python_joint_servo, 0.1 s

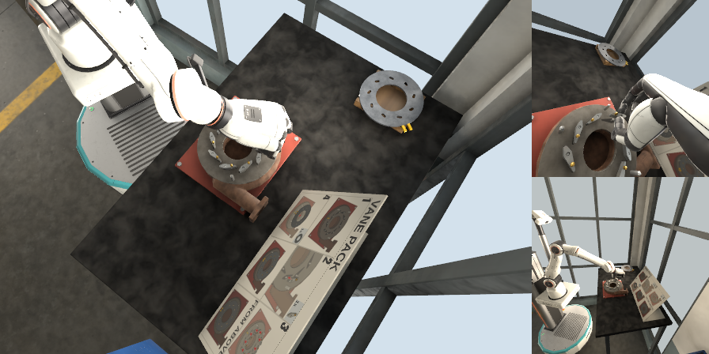R joints -13 18 100 33 49 -92, 630 254 80, 4 5 -100, 47 88 6, 0, tips 24 50 155, 26 80 157, 10 63 95, -14 59 84, -31 58 76. Torso joints 437. Base. Camera 940 62 881, -27 17 -95, 54 84 0
arm.servo_j([-0.219, 0.312, 1.748, 0.577, 0.861, -1.609])
arm.gripper.move(0.000)
arm.move_thumb(0.024, 0.050, 0.155)
arm.move_index(0.026, 0.080, 0.157)
arm.move_middle(0.010, 0.063, 0.095)
arm.move_ring(-0.014, 0.059, 0.084)
arm.move_little(-0.031, 0.058, 0.076)
torso.move(0.437)
base.move(0.000, 0.000, 0.000)

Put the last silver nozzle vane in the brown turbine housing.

arm.servo_j([-0.214, 0.326, 1.732, 0.569, 0.890, -1.610])
arm.move_thumb(0.025, 0.053, 0.153)
arm.move_index(0.026, 0.076, 0.155)
arm.move_ring(-0.015, 0.059, 0.084)
arm.move_little(-0.030, 0.058, 0.076)
